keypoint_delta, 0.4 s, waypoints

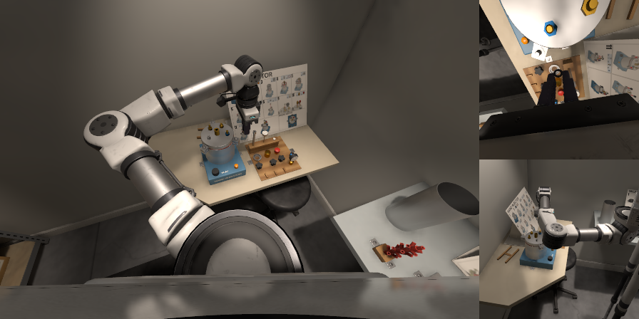R 24 447 457, 0 100 0, -30 0 95, 14. Base. Head -1 55. Camera 623, 0 82 57, 100 0 0

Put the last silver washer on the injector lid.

R418454546508501526492501478 B500500500 E500500
